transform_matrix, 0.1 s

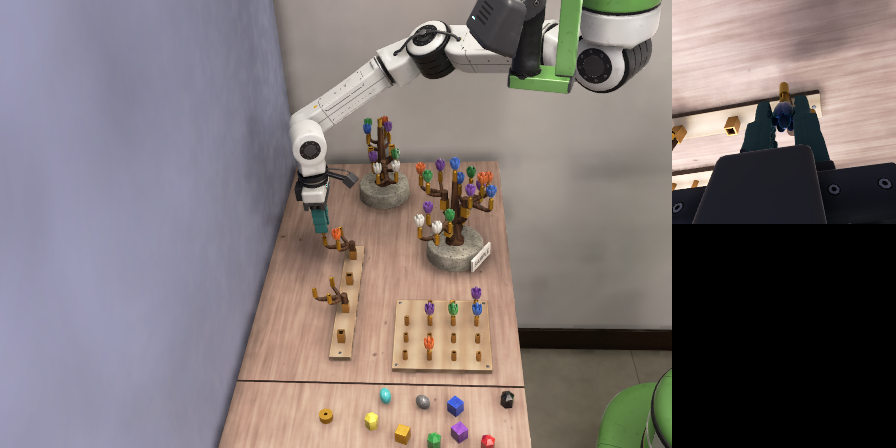R 908 87 119, -3 -2 -100, 29 -96 1, 20. Base. Camera 246 1300 1149, 37 -71 -60, -92 -39 -10
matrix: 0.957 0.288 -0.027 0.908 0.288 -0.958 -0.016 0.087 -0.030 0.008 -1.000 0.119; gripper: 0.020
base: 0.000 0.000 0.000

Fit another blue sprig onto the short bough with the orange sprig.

matrix: 0.957 0.288 -0.027 0.907 0.288 -0.957 -0.015 0.086 -0.030 0.007 -1.000 0.106; gripper: 0.000
